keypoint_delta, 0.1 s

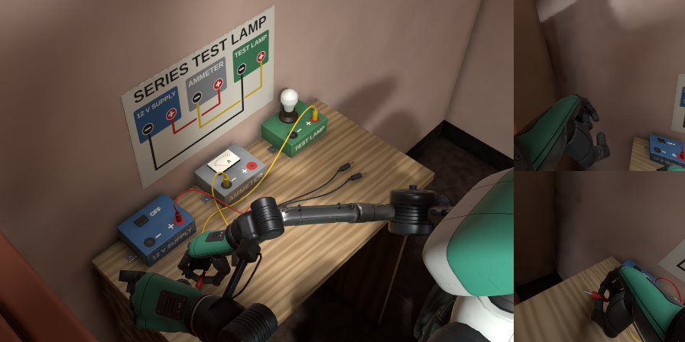R -123 1079 636, -16 95 -26, -95 -7 31, 0, tips 18 37 106, 19 58 108, 6 44 63, -10 42 56, -22 41 51. L -168 818 484, -30 74 60, 92 40 -3, 11, tips 17 -28 106, 17 -66 108, 6 -43 74, -10 -40 66, -21 -39 59. Base. Camera 1153, -1 76 65, 100 1 0

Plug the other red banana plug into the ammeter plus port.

R523461519501510558499507552t503519488i504481487m500500500r500502499l500500500 L500500500500500501500500501t499501500i500500500m500500500l501500499 B500500500
